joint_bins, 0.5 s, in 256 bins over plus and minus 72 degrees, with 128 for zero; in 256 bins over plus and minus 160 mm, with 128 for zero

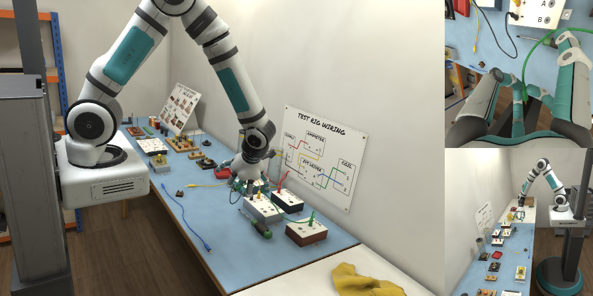R joints 21 26 124 42 43 81, 486 -45 177, 10 44 -89, -70 -60 -38, 5, tips 0 -2 131, 89 -29 145, 13 16 130, -6 5 131, -89 -29 145. Torso joints 784. Base. Camera -39 -802 665, 47 80 -36, 87 -48 7

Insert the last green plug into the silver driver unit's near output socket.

130 142 109 138 148 92 2 128 128 128 128 128 128 128 128 128 128 128 128 128 128 128 128 128 128 128
